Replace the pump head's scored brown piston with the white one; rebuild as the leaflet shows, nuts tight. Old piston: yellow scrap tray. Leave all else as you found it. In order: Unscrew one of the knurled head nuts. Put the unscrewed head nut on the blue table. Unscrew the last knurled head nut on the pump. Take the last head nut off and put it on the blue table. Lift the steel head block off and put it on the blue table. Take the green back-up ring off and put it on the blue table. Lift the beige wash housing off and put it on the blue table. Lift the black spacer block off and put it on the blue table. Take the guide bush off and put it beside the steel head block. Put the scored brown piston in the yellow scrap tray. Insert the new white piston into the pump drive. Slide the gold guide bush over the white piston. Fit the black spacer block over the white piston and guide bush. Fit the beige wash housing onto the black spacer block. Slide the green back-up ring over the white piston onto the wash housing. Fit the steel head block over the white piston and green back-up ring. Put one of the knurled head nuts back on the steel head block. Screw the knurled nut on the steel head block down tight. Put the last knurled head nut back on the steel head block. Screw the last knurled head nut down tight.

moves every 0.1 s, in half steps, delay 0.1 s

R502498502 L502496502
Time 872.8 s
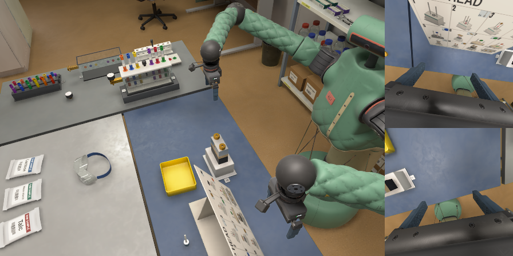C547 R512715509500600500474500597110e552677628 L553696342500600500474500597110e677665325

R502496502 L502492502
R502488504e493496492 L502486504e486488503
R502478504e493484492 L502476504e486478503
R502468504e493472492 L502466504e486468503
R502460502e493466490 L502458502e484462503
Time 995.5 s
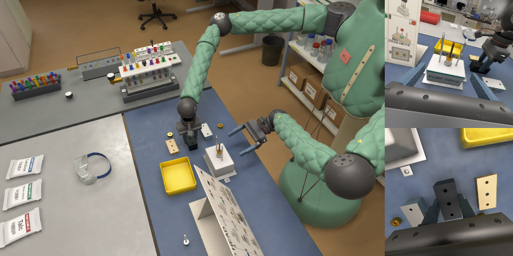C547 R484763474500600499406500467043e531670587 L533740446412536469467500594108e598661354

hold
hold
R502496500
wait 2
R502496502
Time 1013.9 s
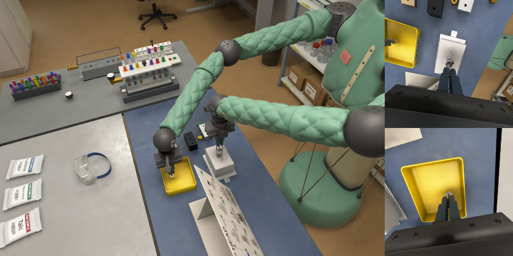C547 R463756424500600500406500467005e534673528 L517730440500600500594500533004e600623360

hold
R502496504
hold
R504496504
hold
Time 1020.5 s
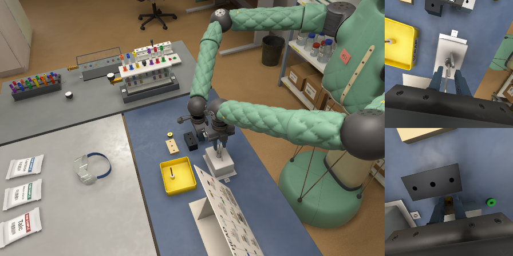C547 R495767482500600500466500594020e532669596 L517734440500600500594500533028e599626359

R502434500500470500500 L506404494e514466501
R502422500500462500500 L512400475e529466486
R502418500500458500500 L523416440e545480464
R504424498500460500500 L533448409e558498447
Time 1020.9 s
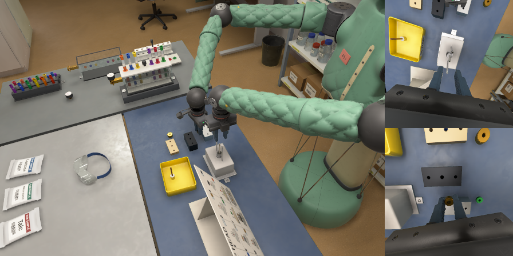C547 R495753482500600500445501584020e533663598 L518717437499600500594501533028e605617357

R504422494500460500500 L538470393e565510439
R507422489502460500500 L541488386e567518439
R507424487500458500500 L541494386e566522443
R513426481500458500500 L543498386e568526445
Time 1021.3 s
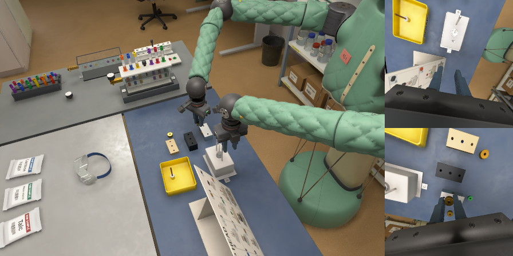C547 R495738480500600500424500565020e533655599 L526711415499600500594500533028e621616344

R514428477500460500500 L542498390e564528451
R520432468500460500500 L540496391
R523436462500458500500 L540496393e564554451
R529446454500458500500 L535498405e555554458
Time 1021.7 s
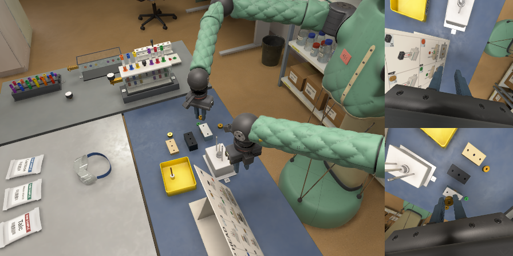C547 R498724475500600500408500540020e533649596 L534711392499600500594500533028e638621332

R530454448500458500500 L527500430
R532464443500460500500e489492437 L515496459
R534474441500460500500e491492436 L507496485
R533482439498460500500
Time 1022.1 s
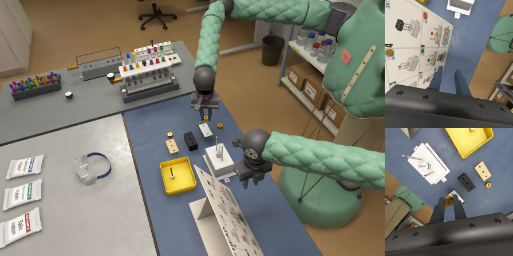C547 R505716462500600501400500508020e531644585 L538712378500600500594500533028e651628324

R535488437498458500500
R537496437500460500500
R537502435500460500500e492512426
R535516439500466500500
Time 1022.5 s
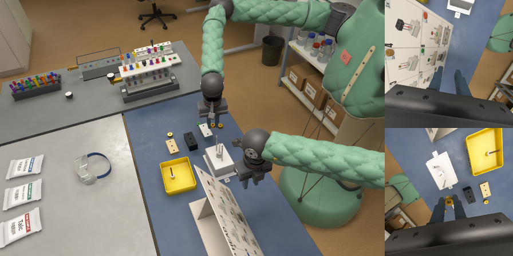C547 R511715450500600500402500482020e530644576 L538711379500600500594500533028e651628324

R532534445498476500500
R523550464498488500500
R511552483 L502496504
R502540500
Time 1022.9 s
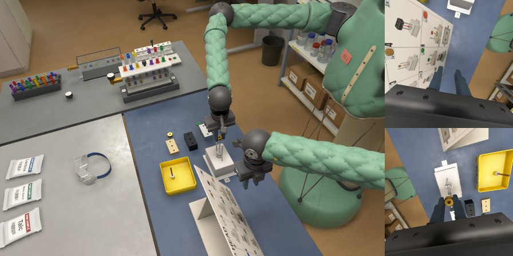C547 R517723440500600500405500467020e529648566 L538712378500600500594500533028e650628324

hold
R502500504
hold
hold
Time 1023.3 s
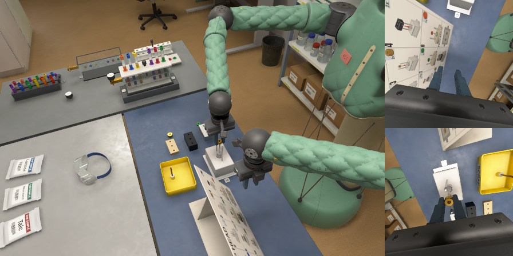C547 R517727440500600500405500468020e529651565 L539711379500600500594500533028e651628324

R500498502500498500500
R500498502
L500498502
hold
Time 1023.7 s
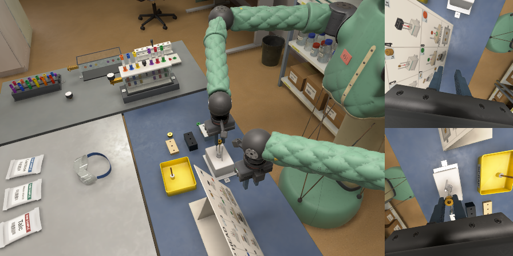C547 R517727440500600500406500467020e529652565 L538712378500600500594500533028e651628324

hold
hold
R502504504e499508486
R502514506e499512486
R502520506
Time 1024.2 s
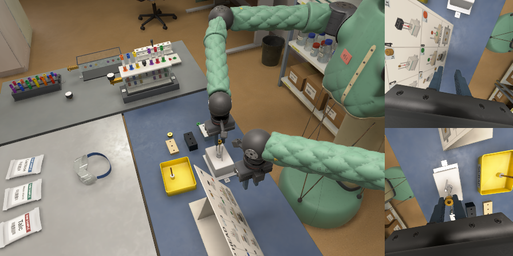C547 R517728440500600500406500467020e529651565 L538712378500600500594500533028e650628324

R502524504
R500530502500500502500
R502542502
R502548504
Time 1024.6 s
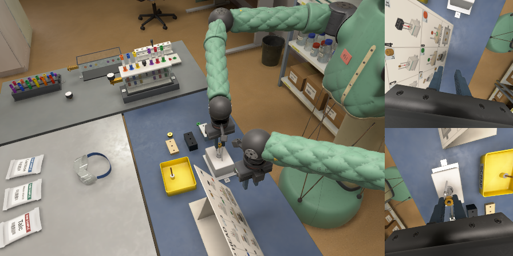C547 R517735440500600500406500467020e529655564 L538712378500600500594500533028e650628324

R502546504e499534484
R502536502e501524482 Le484506505
R502524502
R502514502
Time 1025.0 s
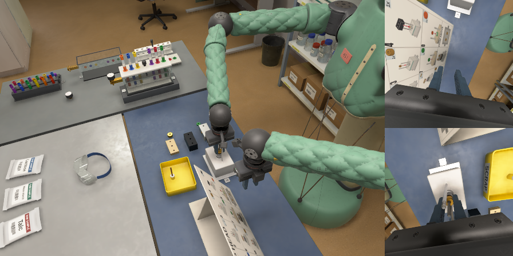C547 R517744440500600500406500467020e529659563 L539712378500600500594500533028e650628324

hold
hold
hold
R502498504500500500537
hold
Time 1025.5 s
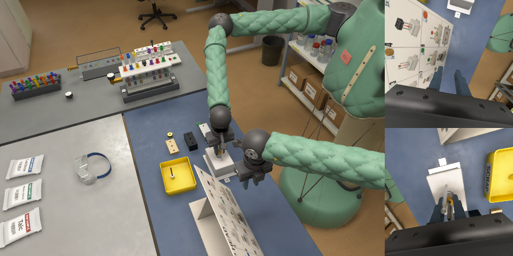C547 R517744440500600500406500467020e529659563 L538712378500600500594500533028e651628324

hold
R502498502
hold
hold
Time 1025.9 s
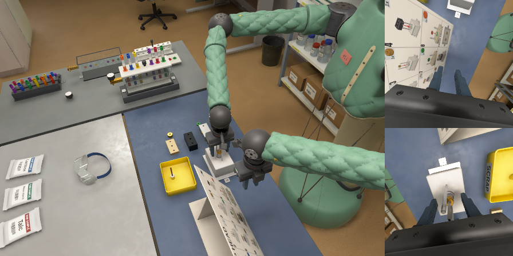C547 R517744440500600500406500467057e529660563 L538712378500600500594500533028e651628324

R502486502
R502464502
R502436502
R502412502e502464496
R496396506e502456498
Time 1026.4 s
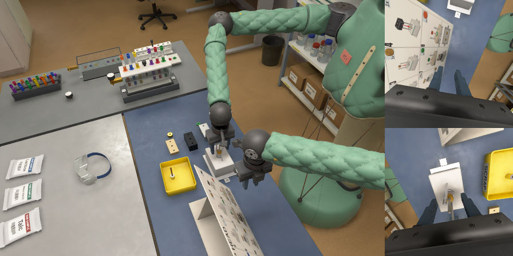C547 R517738440500600500406500467057e529657564 L538712378500600500594500533028e651628324

R491392513e504452504
R474412532
R452440556
R433470573
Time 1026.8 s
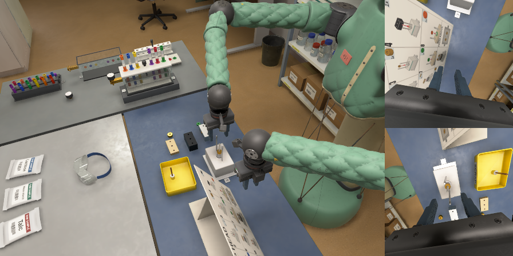C547 R513717444499600500406500467057e530645571 L539712378500600500594500533028e650629324

R424492582e502510550
R426512582e501518544
R430526580e501526538
R435546571e500536530
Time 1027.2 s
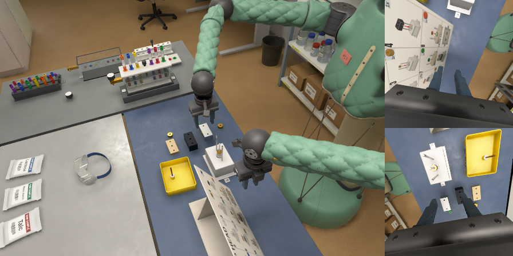C547 R500716458500600500406500467057e530646581 L538712379500600500594500533028e650628324

R443560563e500544524
R454580554e497552510
R465592543e496560502
R478598528e495560488
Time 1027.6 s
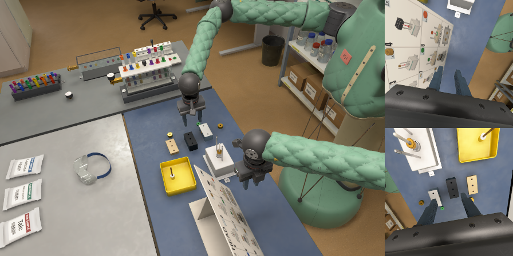C547 R488728471500600500406500467057e531653589 L539712378500600500594500533028e651628324

R485598519e495556484
R495584510
R500560504
R500536504
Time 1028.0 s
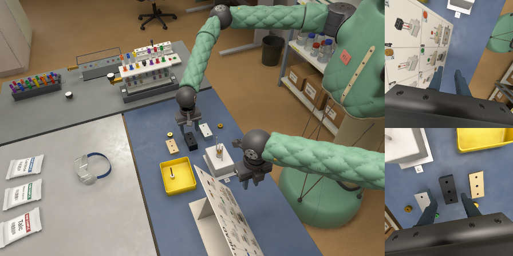C547 R484750475500600500406500467057e531664589 L538712378500600500594500533028e651629324

R502514502 L502496504
hold
R502496502
hold
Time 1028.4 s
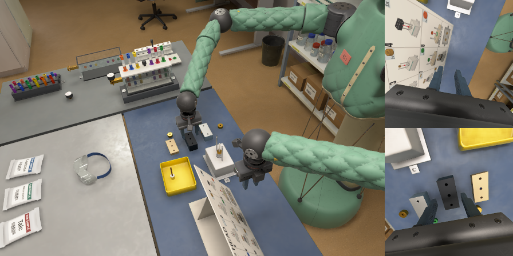C547 R484754475500600500406500467057e531665589 L538712378500600500594500533028e651629324

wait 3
R500498504
hold
hold
R502496502
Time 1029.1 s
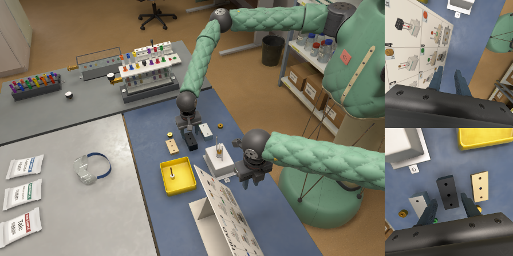C547 R484754475500600500406500467057e531665589 L538712378500600500594500533028e651629324

R502500502
R502518500
R502538500
R502544500
R502534500e498528478
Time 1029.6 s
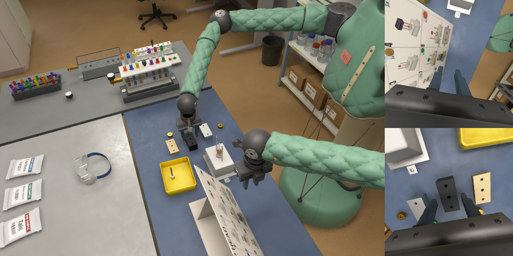C547 R484759475500600500406500467057e531669588 L538712378500600500594500533028e651629324

R502518502e499518482
Re499510484
hold
hold
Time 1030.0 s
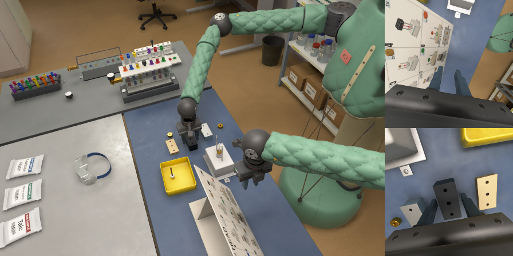C547 R484763475500600500406500467057e531670587 L538712378500600500594500533028e651628324

R502498502500500500475
hold
hold
hold
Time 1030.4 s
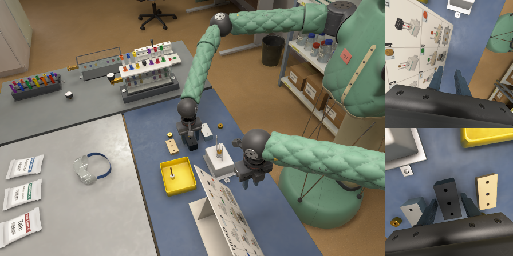C547 R484763474500600500406500467053e531670587 L538712378500600500594500533028e651628324

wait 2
R502494502
R502482502
R500460502
R500428502e498472494
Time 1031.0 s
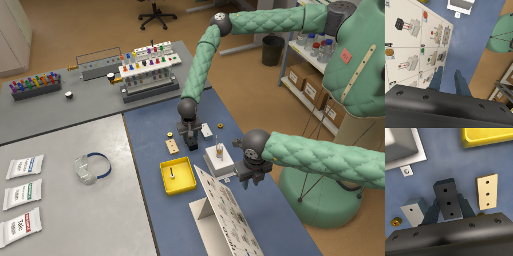C547 R484761474500600500406500467043e531669588 L538712378500600500594500533028e651628324

R502400502e498462498
R504382500e498452496
R508380495e500456494
R513376487e499446484
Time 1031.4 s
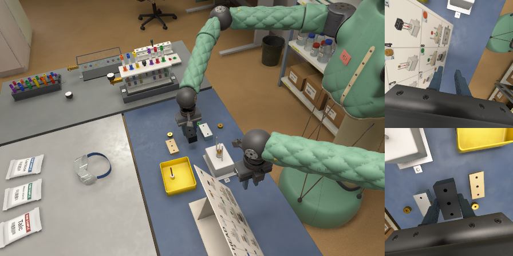C547 R484745474500600500406500467043e531661590 L539712378500600500594500533028e651629324

R525384480500500498500e498456478
R533388465e498456468
R549404454e497462460
R563422437e494472442
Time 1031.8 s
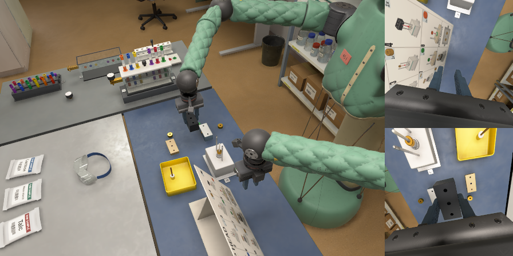C547 R489720469500600500406500467043e531647587 L538712378500600500594500533028e651628324

R573438426e493480434
R578464422e492490426
R582484421e494494426
R577504426e494504422
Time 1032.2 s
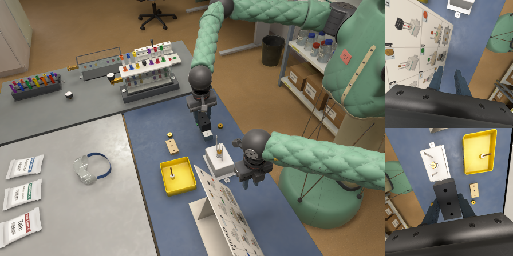C547 R502710455500600500406500467043e531643579 L538712378500600500594500533028e651628324

R569518434
R549532454
R524536478
R508524495
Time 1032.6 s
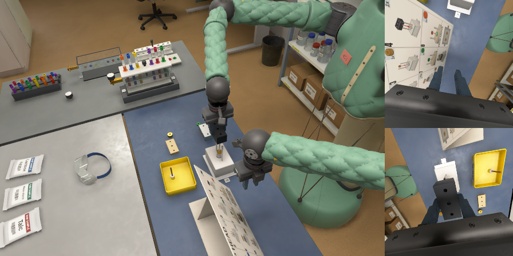C547 R516714442500600500406500467043e530644567 L538712378500600500594500533028e650628324

hold
R502496504
hold
hold
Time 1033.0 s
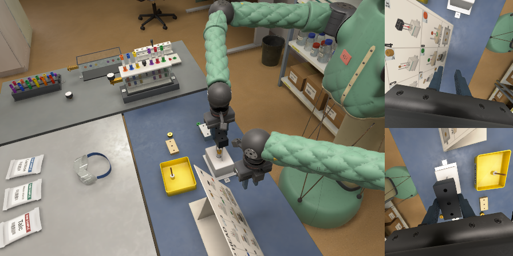C547 R516717441500600500406500467043e529646566 L538712379500600500594500533028e650628324

hold
hold
R500498502
R502502502
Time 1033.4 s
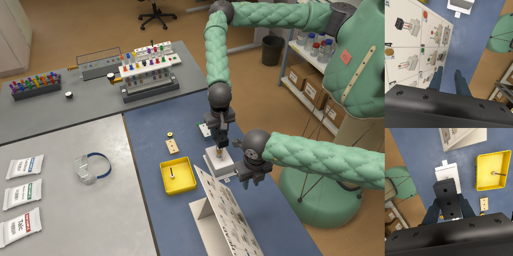C547 R517717440500600500406500467043e529646566 L538712378500600500594500533028e651628324

R502506502
R502508504
R502508504
R502506504
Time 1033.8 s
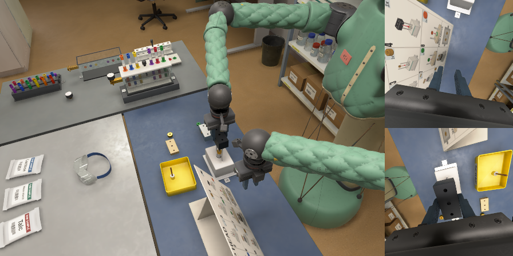C547 R516719440500600500406500467043e529647566 L538712378500600500594500533028e651628324

R502506502
R502504502
R502502502
R498498502
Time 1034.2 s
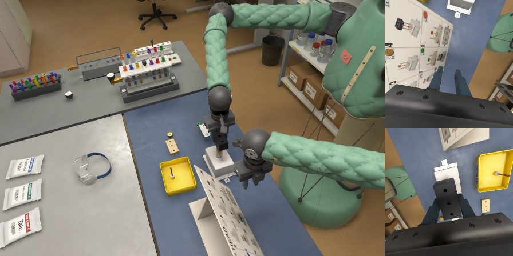C547 R517722440500600500406500467043e529649566 L538712378500600500594500533028e651628324

hold
hold
R502494500
R504494500e499504484
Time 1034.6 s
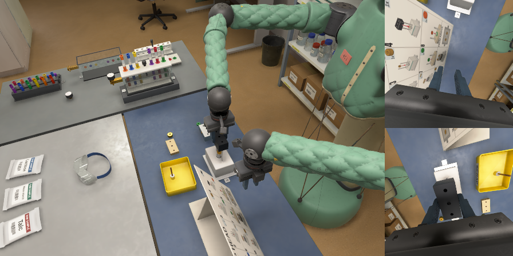C547 R516722440501600500406501467043e529649566 L538712378500600500594500533028e651628324

R506494500e499504486
R506494504e499506490
R506496506e500512494
R503494508e500510494
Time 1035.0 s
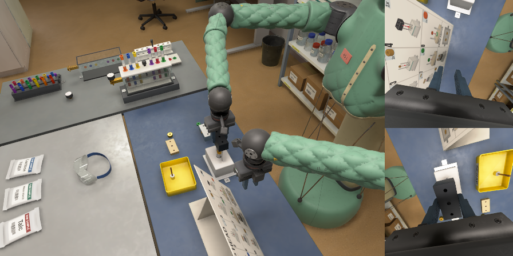C547 R517722440500600500406500467043e529648566 L538712378500600500594500533028e650628324

R501494508e499508492
R498494506
R496496502
R498496502
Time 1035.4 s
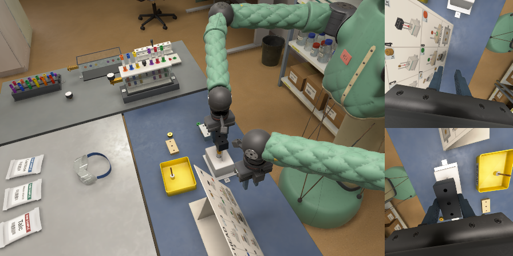C547 R517722441501600500406500467043e529648566 L539712378500600500594500533028e651628324

R502496500
R504500502
R504504502
R502506502
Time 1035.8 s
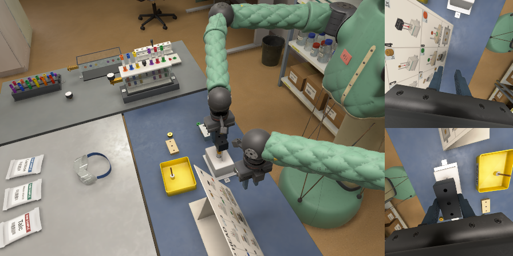C547 R516723441500600500406500467043e529648566 L538712379500600500594500533028e650628324

R502506502
R502508502
R502508502
R500508502
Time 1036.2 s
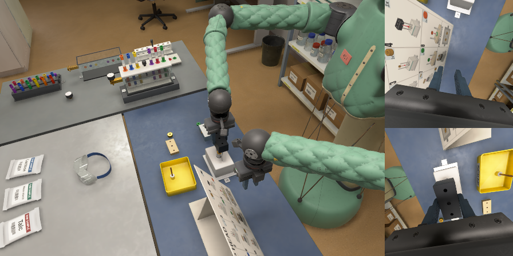C547 R517726440500600500406500467043e529650565 L538712378500600500594500533028e651628324

R500506504
R502506504
R502506504
R502508502
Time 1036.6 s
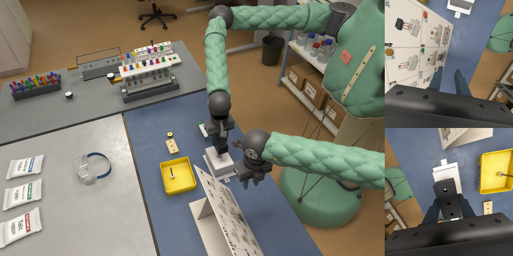C547 R516728441500600500406500467043e529651566 L538712378500600500594500533028e651628324

R502508502
R502506502
R502506504
R502506504e499512486
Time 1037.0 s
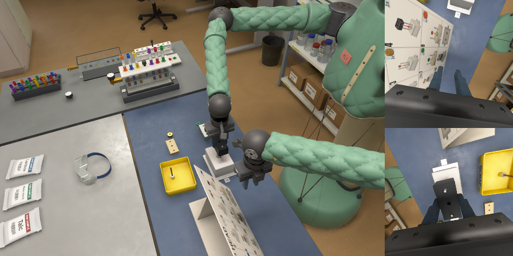C547 R517730440500600500406500467043e529653565 L538712378500600500594500533028e651628324

R502508504e499512488
R500506502e501510484
R502508502 Le482510505
R502506502
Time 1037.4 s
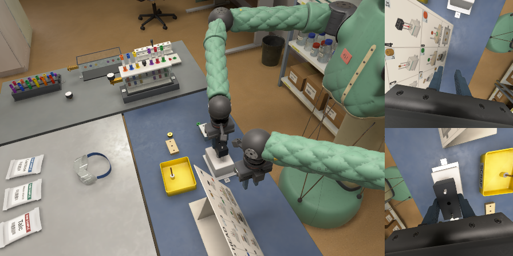C547 R517733441500600500406500467043e529653565 L538712378500600500594500533028e650628324

R500502502
R502512504
R502508502
R502506502
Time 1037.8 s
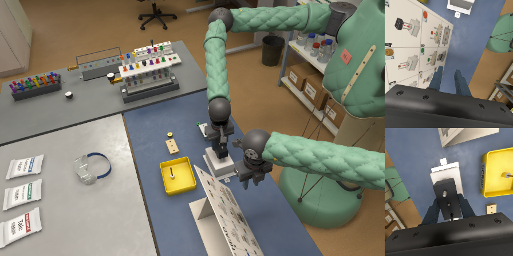C547 R517736441500600500406500467043e529654564 L538712378500600500594500533028e650628324

R502506502
R502508502
R502508502
R502508504
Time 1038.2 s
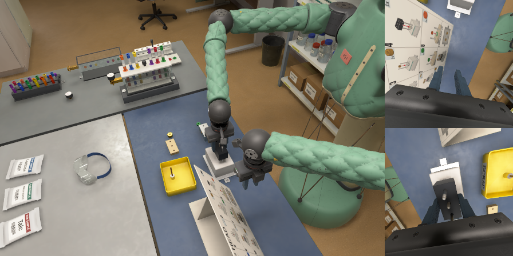C547 R517738440500600500406500467043e529655564 L538712378500600500594500533028e650628324

R502506504
R502506502
R500506502
R502506502
